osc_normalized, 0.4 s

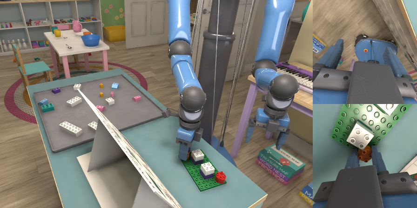R 599 -31 828, 0 0 -100, 99 -13 0, 31. L 491 228 866, 0 0 -100, 0 -100 0, 94. Base. Camera 1198 21 1394, -82 -23 -53, -29 96 4

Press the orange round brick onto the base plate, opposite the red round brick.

[0.001, -0.002, -0.066, 0.000, 0.000, 0.000, 1.00, 0.000, 0.000, 0.000, 0.000, 0.000, 0.000, -1.00, 0.000, 0.000, 0.000]
